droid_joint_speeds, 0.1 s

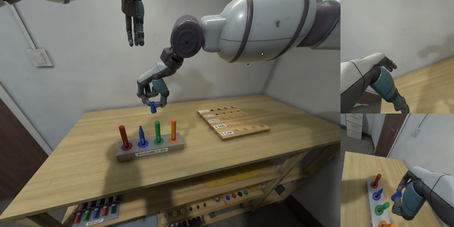R joints -9 124 61 123 99 -54 31, 645 -140 1058, -1 0 -100, 81 58 -1, 7, tips 24 37 133, 27 73 135, 9 56 79. L joints 148 6 -71 69 70 -100 58, 818 -144 1276, 0 0 -100, -100 0 0, 119, tips 22 14 152, 30 -130 154, 6 -130 154. Torso joints 290. Base. Camera 257 -37 1262, 78 -36 -52, -41 -91 0

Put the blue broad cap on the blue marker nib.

[-0.15, 0.29, 0.00, -0.02, -0.23, 0.17, 0.34, 1.00, 0.000, 0.000, 0.000, 0.000, 0.000, 0.000, 0.000, 0.000, 0.000, 0.00, -0.01, 0.00, 0.00, 0.00, 0.00, 0.00, 0.00, 0.000, 0.000, 0.000, 0.000, 0.000, 0.000, 0.000, 0.000, 0.000, 0.003, 0.000, 0.000, 0.00]
